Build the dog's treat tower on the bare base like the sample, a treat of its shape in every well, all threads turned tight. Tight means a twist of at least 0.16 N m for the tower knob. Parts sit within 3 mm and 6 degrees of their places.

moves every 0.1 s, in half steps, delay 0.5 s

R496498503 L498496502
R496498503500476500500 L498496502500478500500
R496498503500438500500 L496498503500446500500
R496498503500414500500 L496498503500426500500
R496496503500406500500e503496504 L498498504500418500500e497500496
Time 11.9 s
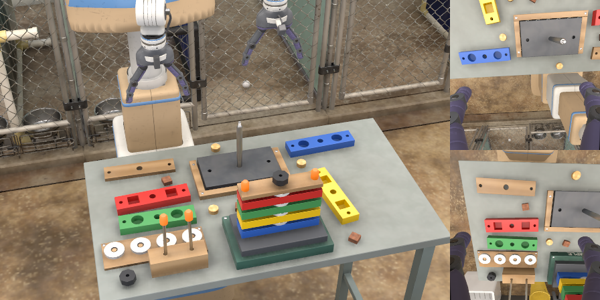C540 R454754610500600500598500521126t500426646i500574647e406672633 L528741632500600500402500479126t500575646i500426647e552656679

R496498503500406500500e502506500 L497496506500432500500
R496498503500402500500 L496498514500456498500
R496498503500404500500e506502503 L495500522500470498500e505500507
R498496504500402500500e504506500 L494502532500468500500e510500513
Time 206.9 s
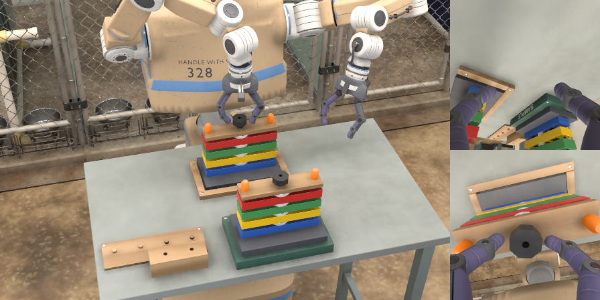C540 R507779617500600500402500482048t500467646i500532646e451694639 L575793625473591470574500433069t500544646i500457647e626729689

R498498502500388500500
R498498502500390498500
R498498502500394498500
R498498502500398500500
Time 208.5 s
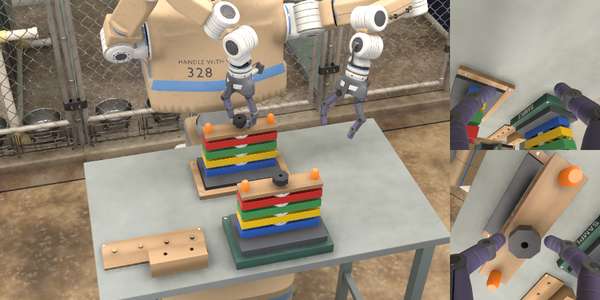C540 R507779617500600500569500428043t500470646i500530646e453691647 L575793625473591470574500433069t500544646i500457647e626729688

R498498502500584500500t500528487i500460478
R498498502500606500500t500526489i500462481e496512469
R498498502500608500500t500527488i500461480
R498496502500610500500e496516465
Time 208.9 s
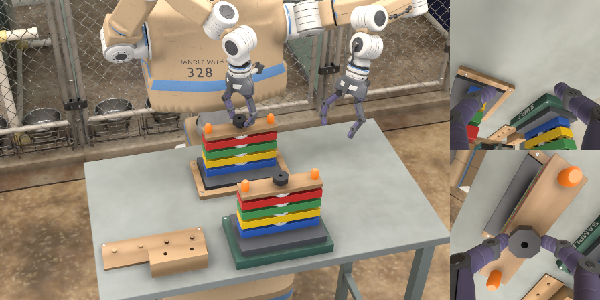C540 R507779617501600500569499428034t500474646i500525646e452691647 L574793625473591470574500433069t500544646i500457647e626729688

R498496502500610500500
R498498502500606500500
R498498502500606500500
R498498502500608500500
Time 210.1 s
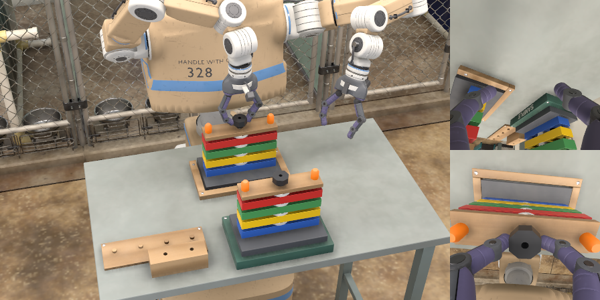C540 R507779616500600500402500482030t500476645i500523645e451698632 L574793625473591470574500433069t500544646i500457647e626729689

R500498502500610498500
R500498502500608498500e502502500
R500498502500608500500e503500506
R500498502500608500500e505498507
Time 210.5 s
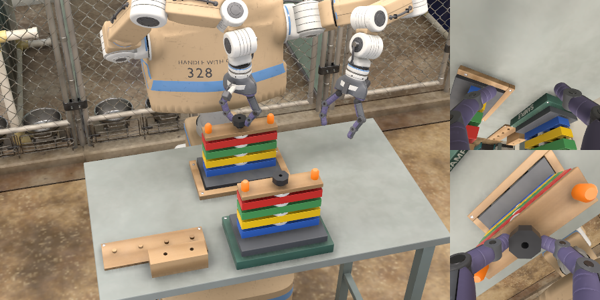C540 R507780617500600500418500557030t500476645i500523645e451701629 L575793625473591470574500433069t500544646i500457647e626730689

R500498502500610500500e504500500
R500498502500606500500e504502500
R500498502500610500500e504502500
R500498502498610500500e502502500
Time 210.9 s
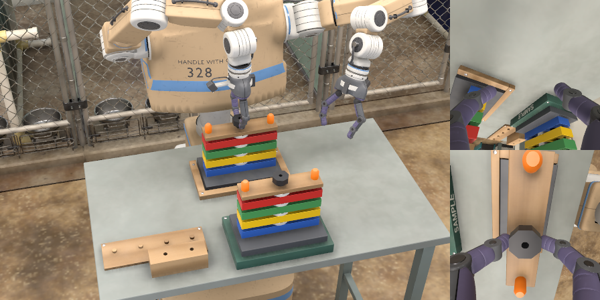C540 R506780617500600500482500598030t500476645i500523645e451702627 L574793625473591470574500433069t500544646i500457647e626730689

R500498502498608500500e502502500
R498498500500608498500e502500500
R498498500500608498500e502500500
R498498500500608500500e504502500
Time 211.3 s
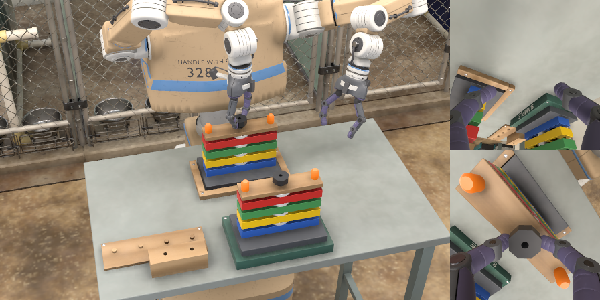C540 R506780617500600500557500582030t500476645i500523645e452702628 L574793625473591470574500433069t500544646i500457647e626730689

R498498500500610500500e504502500
R498498500500608500500
R498498500498602500500e502504498
R498498502498564500500
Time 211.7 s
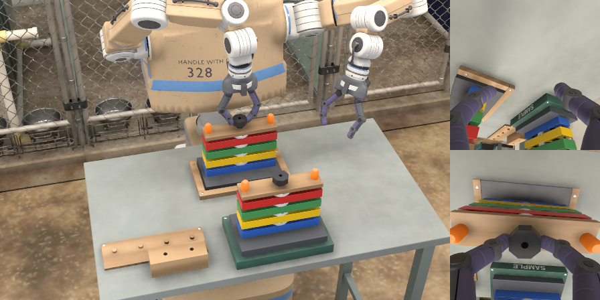C540 R507780617500600500598500518030t500476645i500523645e451702628 L575793625473591470574500433069t500544646i500457647e626730689

R498498502500526500500
hold
hold
Rt500519493i500471488
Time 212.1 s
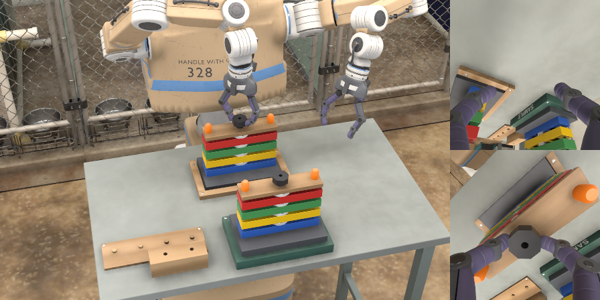C540 R507780617500600500577500437030t500476645i500523645e452703627 L575793625473591470574500433069t500544646i500457647e626729688

R498498502500500498500t500507498i500489497
Rt500499500i500501500
R496498502500492500500t500497500i500503500
R496498502498456500500t500496500i500505500
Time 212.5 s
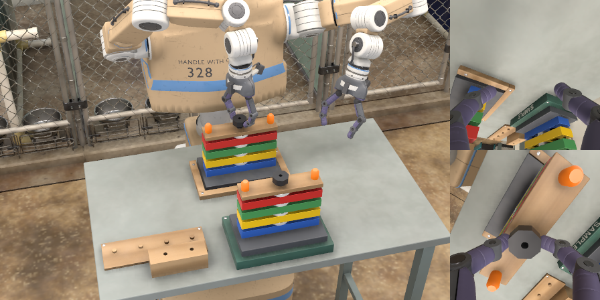C540 R507780617500600500569500428030t500476645i500523645e452703627 L574793625473591470574500433069t500544646i500457647e626729688

R498498502498416500500t500494500i500507500e502484518
R498498502500394500500t500494501i500506501
R496498502500392500500t500497501
R496498502500392500500
R498498502500390500500e501484524
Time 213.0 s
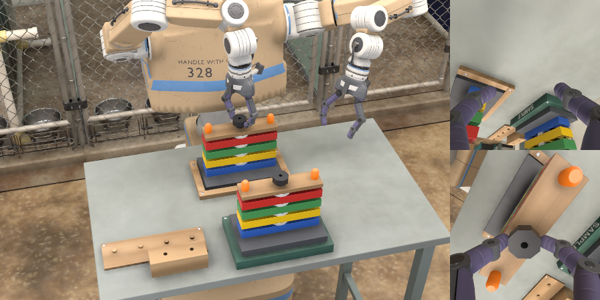C540 R507780617500600500571500429035t500474645i500525646e451702627 L574793625473591470574500433069t500544646i500457647e626729689

R498496504500390500500
R498496504500390500500
R496498502500392500500
R498498502500390500500
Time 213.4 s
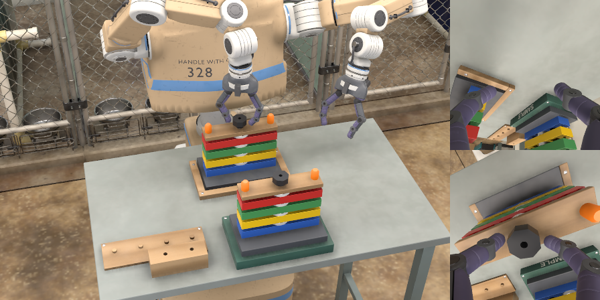C540 R507780617500600500600500499048t500467646i500531646e451698631 L575793625473591470574500433069t500544646i500457647e626729689

R498498502500388500500
R498498502500392498500
R496498502500392498500e502500502
R496498502498392500500e500504496
